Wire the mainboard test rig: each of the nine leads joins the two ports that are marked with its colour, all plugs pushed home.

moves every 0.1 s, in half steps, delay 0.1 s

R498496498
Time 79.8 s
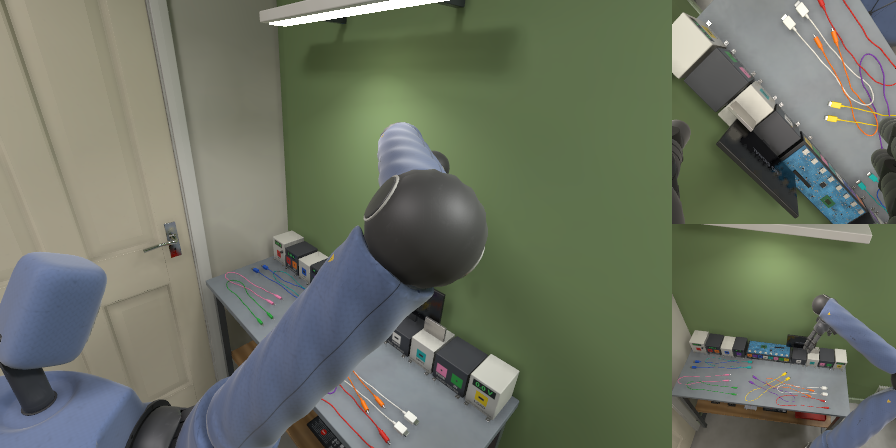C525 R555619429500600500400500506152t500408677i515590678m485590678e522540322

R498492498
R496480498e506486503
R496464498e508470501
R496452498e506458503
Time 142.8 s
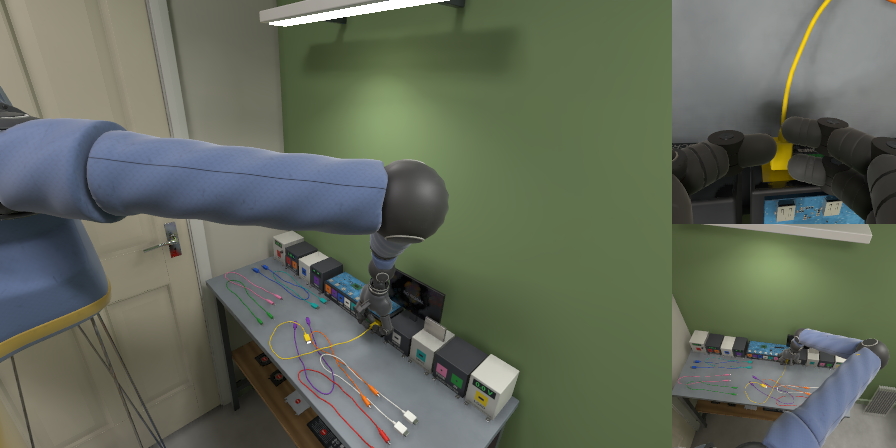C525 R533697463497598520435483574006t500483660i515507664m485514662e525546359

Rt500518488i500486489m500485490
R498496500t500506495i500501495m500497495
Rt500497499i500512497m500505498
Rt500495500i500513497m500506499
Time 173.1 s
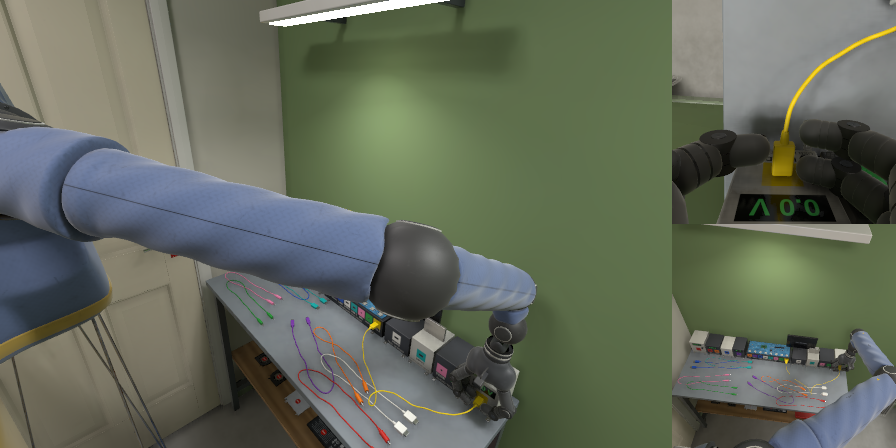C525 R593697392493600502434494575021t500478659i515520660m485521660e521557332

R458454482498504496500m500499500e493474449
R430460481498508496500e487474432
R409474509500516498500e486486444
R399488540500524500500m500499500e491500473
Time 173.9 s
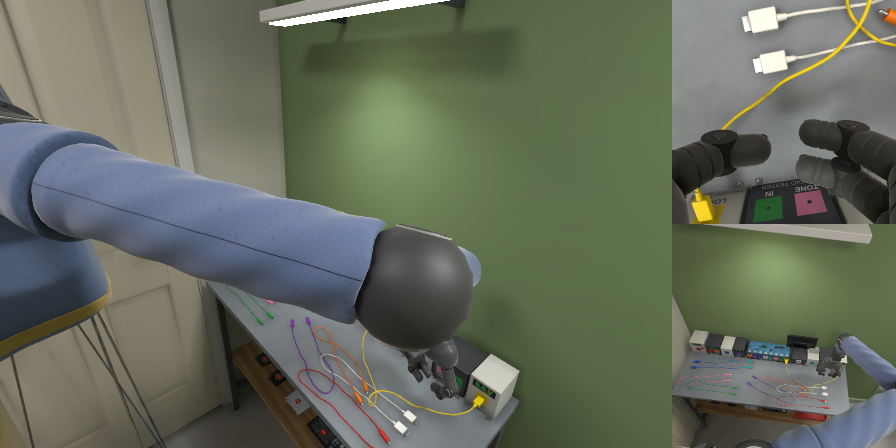C525 R561689402498600503454496589019t500479659i515520660m485520660e517551315

R395496562504530502500
R397498560504530502500e504510517
R397498562504528502500
R399496562504528502500
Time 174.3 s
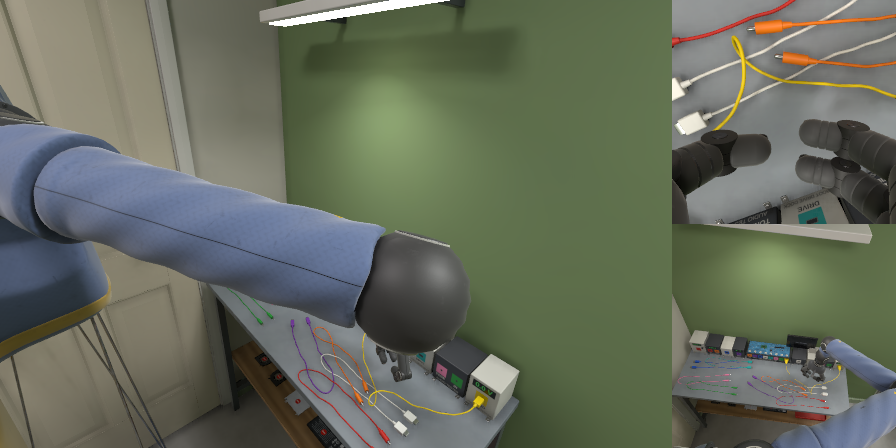C525 R539689416498600506475494597019t500479659i515520660m485520660e517554316

R397498562502528500500
R395498562502528500500
R397496562504528500500e508520543
R397498562504528502500e509518551
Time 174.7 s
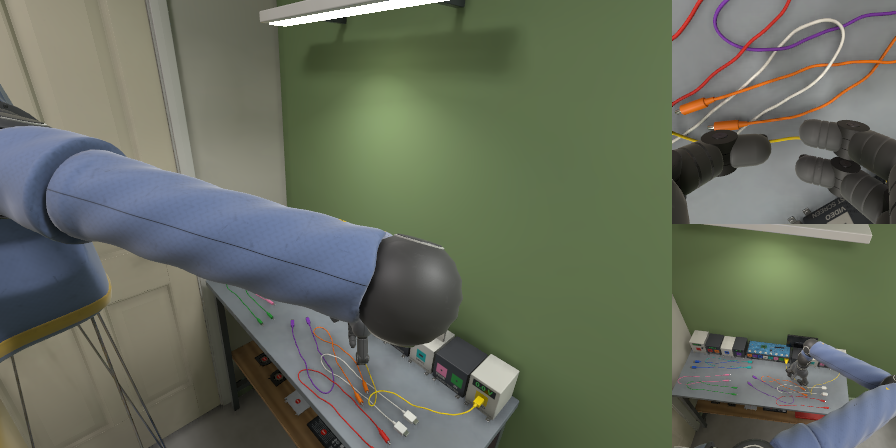C525 R517689429500600508496492600019t500479659i515520660m485520660e519558323

R397498562502528502500
R397498562502528500500
R397498562502528500500
R397496562502528500500e504528577
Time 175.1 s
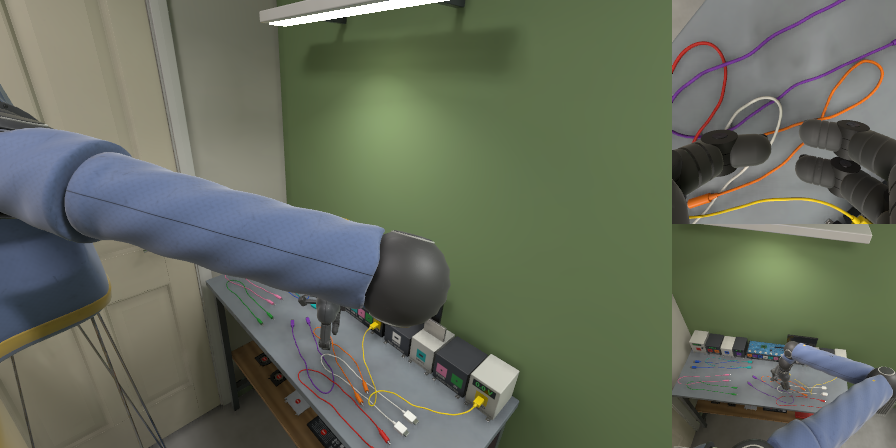C525 R495690443501600510518490598019t500479659i515520660m485520660e520563336

R395496562502528500500
R397498562502530498500
R397498560502528498500
R397498562502528500500e487534605
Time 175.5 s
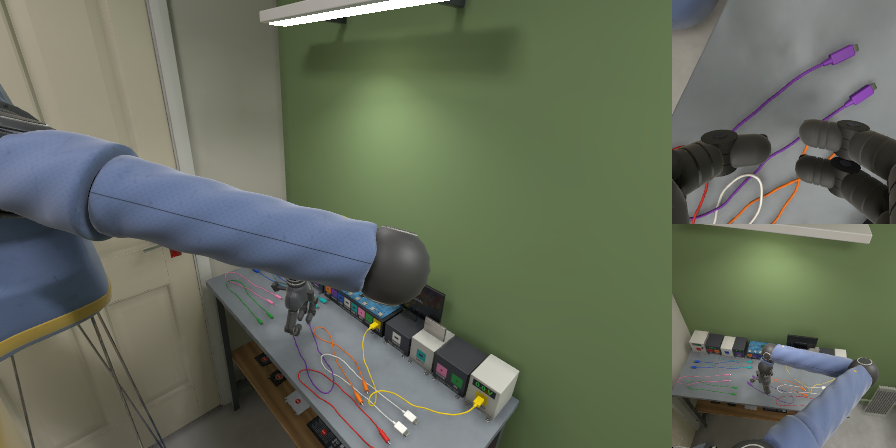C525 R470690458505599511541488591019t500479659i515520660m485520660e520573361

R397496564502528500500e484526615
R399496562502528498500e482500633
R404498556500528498500e477502626
R414498551500524498500e469526601
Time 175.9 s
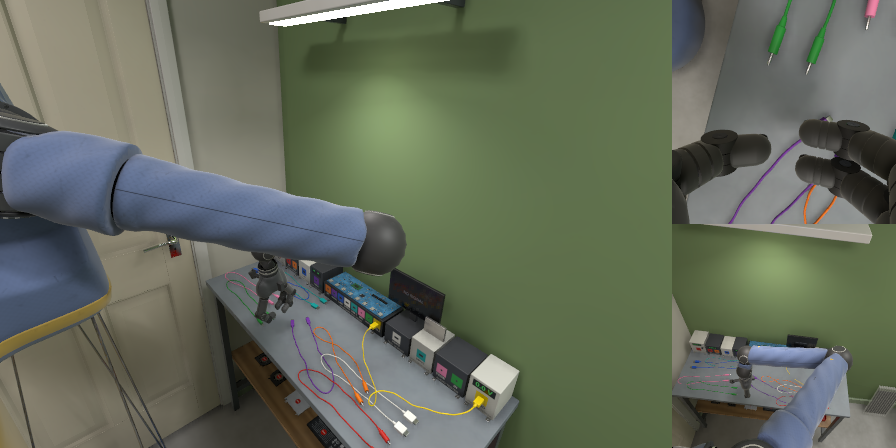C525 R452689470508599511556487581019t500479659i515520660m485520660e517575382

R438498534500516500500
R464498520502510500500e481534524
R476496514502506500500e477568490
R485500507e476574479
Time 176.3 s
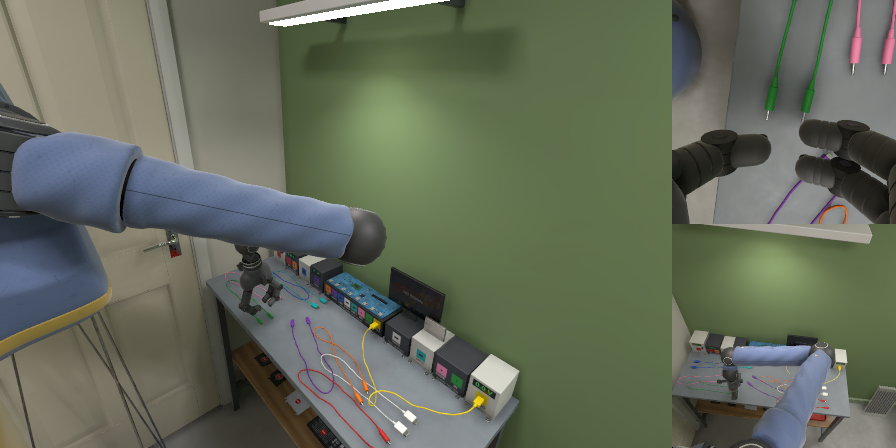C525 R440689477509599511566486574019t500479659i515520660m485520660e511581399

Re488540485
hold
hold
R496500502
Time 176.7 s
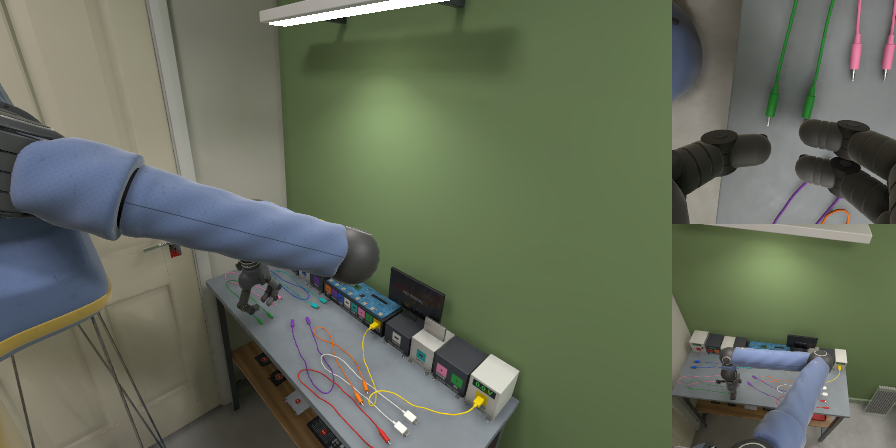C525 R439690478509599511566486574019t500479659i515520660m485520660e508590397

R489514505502502498500e490520497
R483530508505502494500e482538500
R477546512505502492500e472554503
R472554515507502493500e475540511
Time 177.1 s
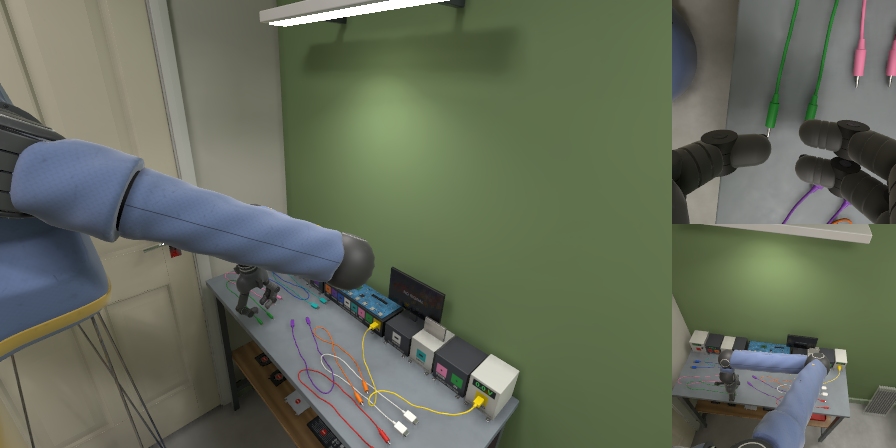C525 R437694480511599512566483573019t500479659i515520660m485520660e506594397

R479550512e488510517
R487542507502500496500e500488518
R494530501502500498500e505484509
R496522500e506488501
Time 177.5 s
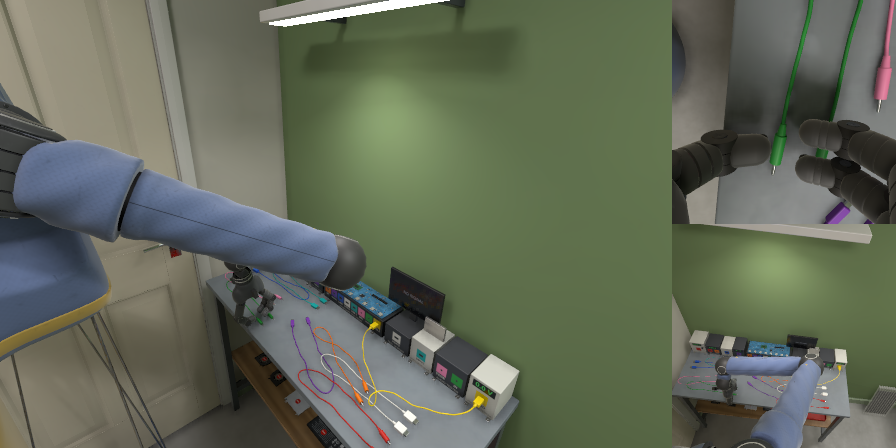C525 R434705482515598514566479572019t500479659i515520660m485520660e502598402

R496518500e503500494
R498514500e501504492
hold
Rt500504501i500495500m500495500
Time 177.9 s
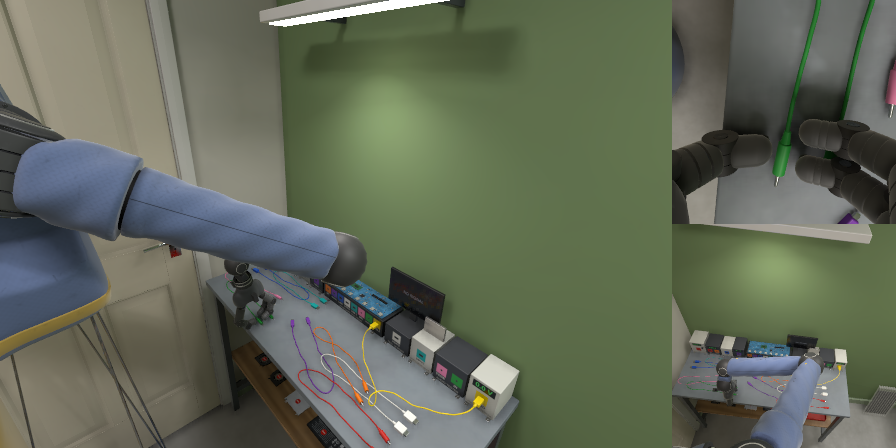C525 R434708482514598515566480572018t500480658i515520660m485520660e502597403

hold
Rt500504501i500495500m500495500
Rt500504501i500495500m500495500
Ri500495500m500495500
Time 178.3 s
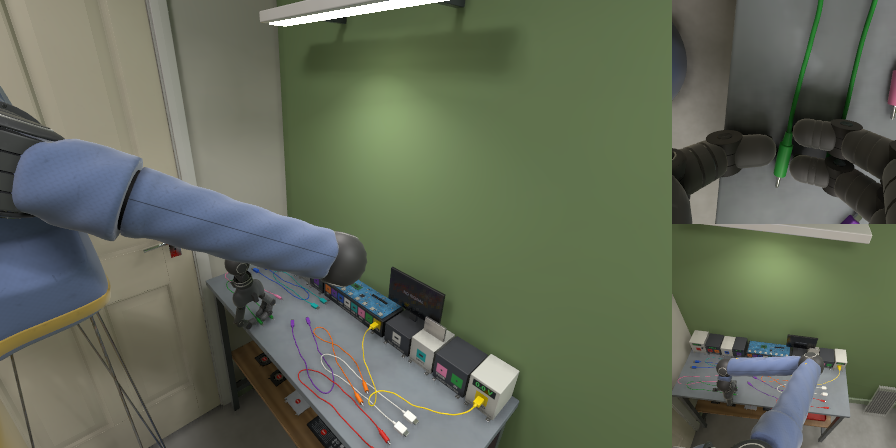C525 R433708482514598514566480572010t500483658i515515660m485515660e502597403

Rt500503501i500495500m500495500
Rt500504501i500495500m500498500
Ri500495500m500501500
Rt500503498i500497498m500497498
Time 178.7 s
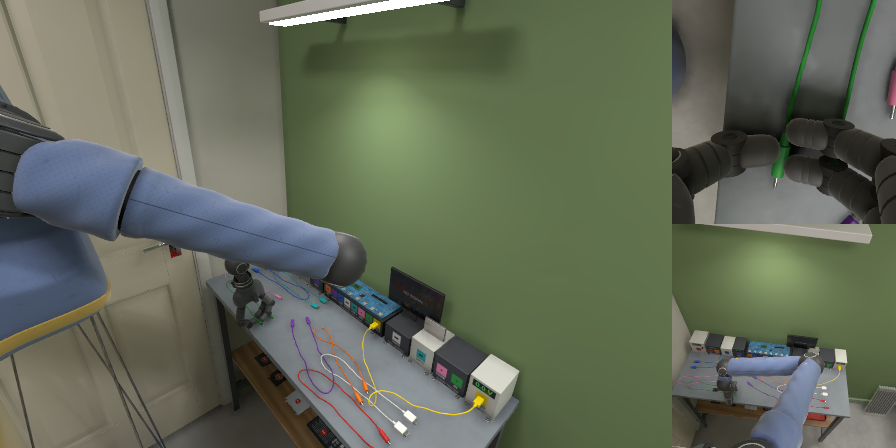C525 R434708482514598514566480572003t500486658i515510661m485511660e502597403

Rt500510494i500491494m500489495
Rt500517489i500485490m500483491
Rt500519487i500483490m500481490
Rt500520487i500484490
